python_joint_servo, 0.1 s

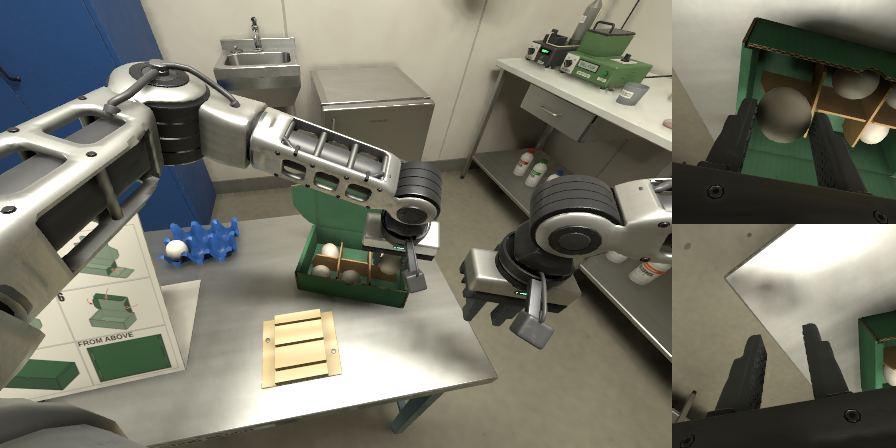R joints 103 41 -115 122 87 -70 75, 363 -138 142, 4 0 -100, -8 100 0, 30. L joints 92 14 -107 98 74 -74 93, 445 7 118, 26 3 -97, -8 100 1, 43. Torso joints 468. Base. Head 16 45. Camera 118 22 524, 68 19 -71, 27 -96 0
right.servo_j([1.790, 0.710, -2.006, 2.124, 1.523, -1.227, 1.315])
right.gripper.move(0.030)
left.servo_j([1.597, 0.236, -1.871, 1.707, 1.284, -1.289, 1.629])
left.gripper.move(0.043)
torso.move(0.468)
base.move(0.000, 0.000, 0.000)
head.move(0.275, 0.783)

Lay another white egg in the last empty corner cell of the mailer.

left.servo_j([1.591, 0.238, -1.875, 1.707, 1.277, -1.283, 1.629])
left.gripper.move(0.041)
